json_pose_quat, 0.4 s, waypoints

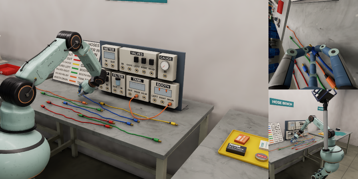R 566 180 47, 12 78 -62, -10 -61 -79, 13, tips 0 -14 146, 13 6 146, -14 7 146. Base. Camera -787 -1092 748, 79 50 -35, 53 -85 1
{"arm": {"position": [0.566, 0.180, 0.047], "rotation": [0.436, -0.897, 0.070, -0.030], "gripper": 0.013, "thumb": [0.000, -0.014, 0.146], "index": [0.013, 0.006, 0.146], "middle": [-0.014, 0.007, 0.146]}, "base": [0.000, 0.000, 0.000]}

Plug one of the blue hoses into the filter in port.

{"arm": {"position": [0.570, 0.174, 0.060], "gripper": 0.000, "thumb": [0.000, -0.012, 0.146], "index": [0.002, 0.004, 0.141], "middle": [-0.003, 0.006, 0.142]}}
